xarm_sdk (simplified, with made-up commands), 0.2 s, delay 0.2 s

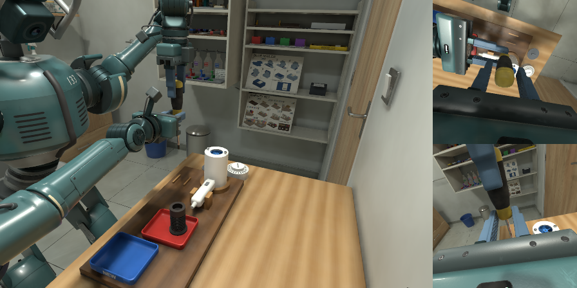R 340 189 272, -1 100 -7, 100 1 -1, 26. L 339 198 338, 0 0 -100, -6 100 0, 45. Base. Camera 691 -402 508, -32 84 -43, 93 37 3
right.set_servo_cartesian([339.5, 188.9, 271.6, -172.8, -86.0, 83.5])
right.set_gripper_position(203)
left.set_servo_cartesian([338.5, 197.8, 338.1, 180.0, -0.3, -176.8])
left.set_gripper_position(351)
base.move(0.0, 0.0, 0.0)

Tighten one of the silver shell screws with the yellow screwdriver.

right.set_servo_cartesian([339.3, 189.1, 271.7, -172.9, -86.0, 83.6])
right.set_gripper_position(91)
left.set_servo_cartesian([338.9, 198.0, 303.2, 180.1, -0.2, -176.7])
base.move(-0.1, -0.1, 0.0)
